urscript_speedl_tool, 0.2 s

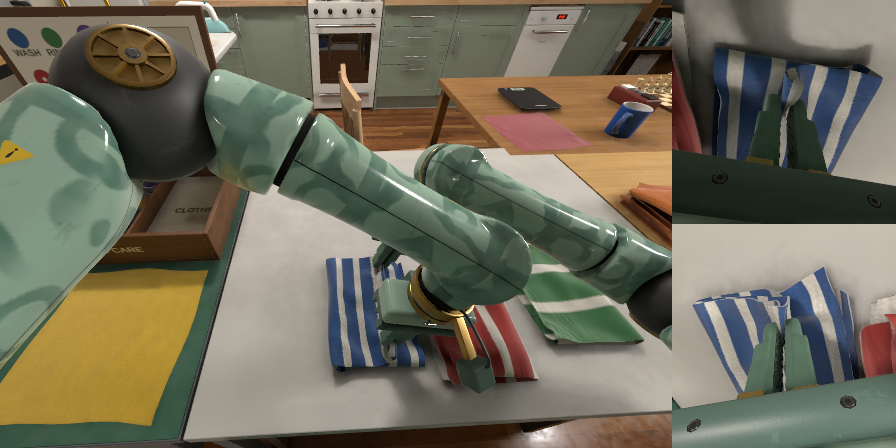R 85 414 305, -33 94 0, 94 33 0, 5. L 84 411 163, -24 97 2, -97 -24 -1, 7. Base. Head 0 46. Camera 1217, 0 72 70, 100 0 0

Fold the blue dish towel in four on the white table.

speedl(in_tool([0.000, 0.037, 0.024, 0.09, 0.00, 0.00]), a=5) # right
rq_move(255) # right
speedl(in_tool([-0.002, -0.031, 0.022, -0.07, 0.03, 0.01]), a=5) # left
rq_move(242) # left
set_base([0.000, 0.000, 0.00])
set_head([0.00, 0.00])
